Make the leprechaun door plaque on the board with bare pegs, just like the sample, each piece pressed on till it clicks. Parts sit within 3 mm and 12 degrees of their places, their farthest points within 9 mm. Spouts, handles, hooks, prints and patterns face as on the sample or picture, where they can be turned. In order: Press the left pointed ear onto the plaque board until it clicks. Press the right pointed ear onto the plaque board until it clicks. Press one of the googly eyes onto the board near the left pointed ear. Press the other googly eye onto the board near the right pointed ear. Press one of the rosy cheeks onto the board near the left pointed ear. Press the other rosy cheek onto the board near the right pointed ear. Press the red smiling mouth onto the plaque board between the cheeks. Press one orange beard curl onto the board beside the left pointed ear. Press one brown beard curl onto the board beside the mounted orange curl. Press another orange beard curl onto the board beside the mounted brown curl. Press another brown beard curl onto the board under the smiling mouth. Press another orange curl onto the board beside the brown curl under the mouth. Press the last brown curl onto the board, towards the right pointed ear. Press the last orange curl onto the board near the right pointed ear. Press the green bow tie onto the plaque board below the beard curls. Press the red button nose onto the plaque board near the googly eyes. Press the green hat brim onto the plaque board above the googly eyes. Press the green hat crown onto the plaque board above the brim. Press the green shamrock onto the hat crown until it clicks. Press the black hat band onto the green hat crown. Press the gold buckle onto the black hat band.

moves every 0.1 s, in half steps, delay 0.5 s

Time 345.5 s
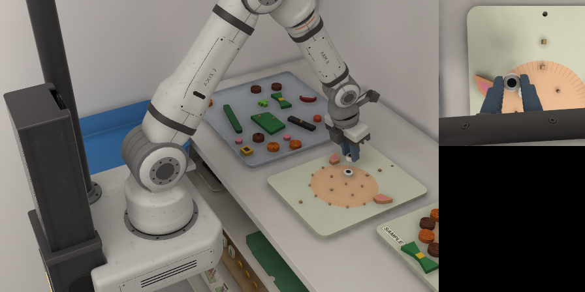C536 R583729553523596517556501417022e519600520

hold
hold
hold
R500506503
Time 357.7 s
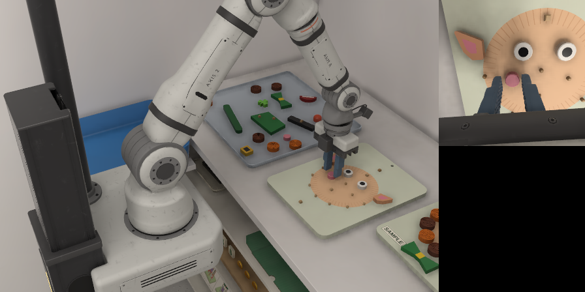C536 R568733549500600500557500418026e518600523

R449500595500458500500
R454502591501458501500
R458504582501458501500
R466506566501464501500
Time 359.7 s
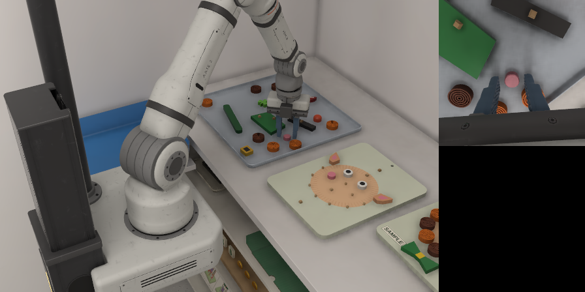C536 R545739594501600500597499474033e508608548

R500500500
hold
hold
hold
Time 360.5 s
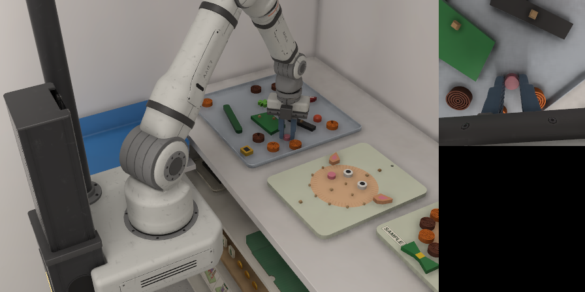C536 R545740595501600500597499474019e509609549

R526462452
R539476427
R545486413499502501500
R549494406
R549498406500502500500
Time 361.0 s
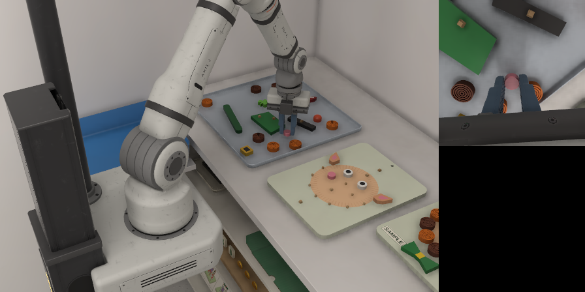C536 R545734594501600501597499475019e507607547

R549500406
R548500404
R550500403
R551500405499502499500
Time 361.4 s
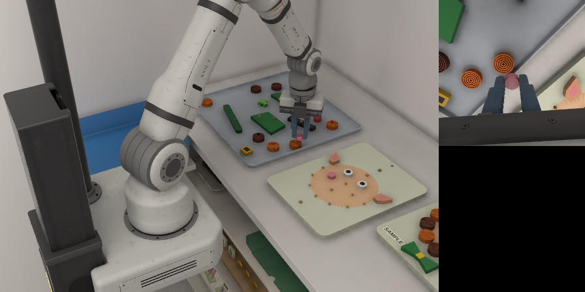C536 R553730578500600500597500474019e509601537

R549500406
R548502407
R543504414
R539508424499502501500
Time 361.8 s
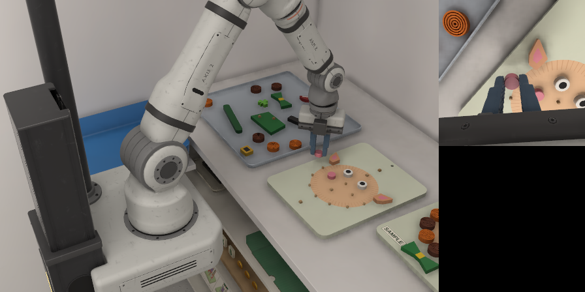C536 R563730558500600501596500473019e514600527

R528512445
R517514465
R508510485
hold
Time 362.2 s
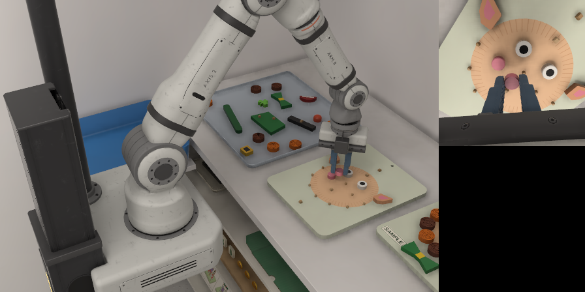C536 R575730537500600501596500472019e521600515

hold
hold
R499506501
R499512501
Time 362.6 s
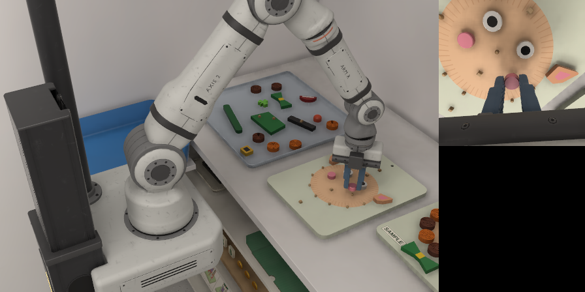C536 R579733528500600500596500472019e525601511

R500514503
R501512501
R500510500
R500510500
R500514500
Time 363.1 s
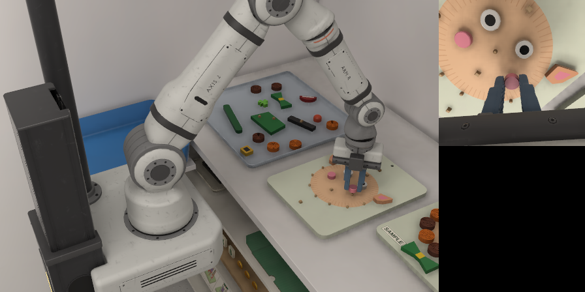C536 R579734528500600500596500472019e525602512

R500518500
R500518500
R499522501
R499524501500500500500
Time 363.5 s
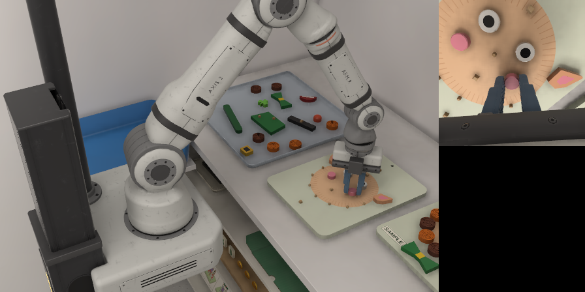C536 R579736529500600500596500472019e527603512

R500522500
R500512500
R500502500
R500500500
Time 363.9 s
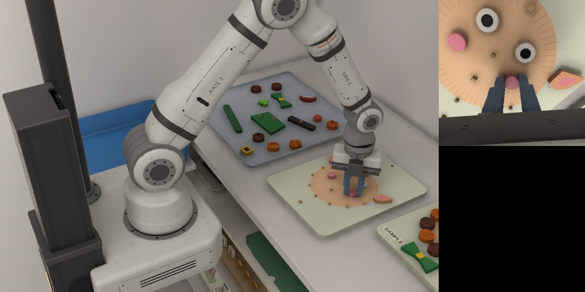C536 R579738528501600500596500472019e528604512

hold
hold
R500500500500500500510
R500500500500500500507
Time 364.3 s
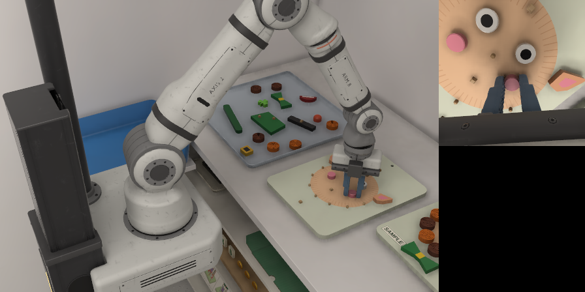C536 R579738528500600500596500472019e528604512

hold
hold
R500490500
R500474500
R496464517500506500500
